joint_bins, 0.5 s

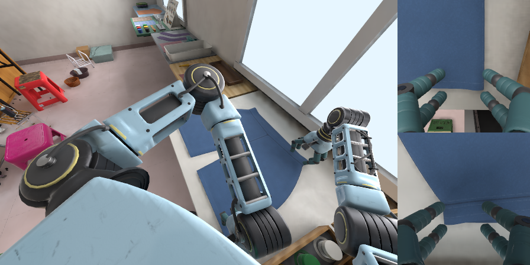R joints 55 4 -23 53 22 -104 -42, 603 -167 44, 0 0 -100, 52 85 0, 49, tips 18 -33 131, 19 32 131, -19 33 131, -19 -33 131. L joints 95 -3 -110 126 -98 71 7, 188 -43 46, 0 0 -100, -53 -85 0, 50, tips 19 33 131, 19 -33 131, -19 -33 131, -19 33 131. Torso joints 626. Base. Head 35 52. Camera 116 42 560, 50 35 -79, 57 -82 0

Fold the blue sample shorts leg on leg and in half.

126 128 127 127 128 131 128 113 128 128 128 128 128 128 128 128 128 128 128 128 126 127 124 126 125 126 128 114 128 128 128 128 128 128 128 128 128 128 128 128 128 128 128 128 128 128
